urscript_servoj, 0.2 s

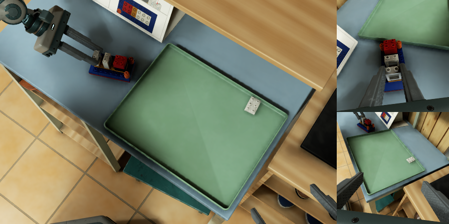R joints 27 66 4 119 -76 83 -20, 528 -355 244, 41 64 -65, 84 -54 0, 128. L joints 92 67 -108 104 -55 38 -54, 619 281 69, 28 -68 -68, -93 -38 0, 31. Torso joints 667. Camera 293 -239 1140, 27 22 -94, 59 -81 -2
servoj([0.4748, 1.1506, 0.0773, 2.0696, -1.3226, 1.4416, -0.3459]) # right
rq_move(0) # right
servoj([1.6049, 1.1749, -1.8800, 1.8079, -0.9649, 0.6606, -0.9430]) # left
rq_move(194) # left
set_torso([0.667])

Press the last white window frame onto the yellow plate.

servoj([0.4764, 1.1499, 0.0752, 2.0687, -1.3233, 1.4418, -0.3460]) # right
servoj([1.6141, 1.1676, -1.9089, 1.8022, -0.9489, 0.6457, -0.9615]) # left
rq_move(255) # left
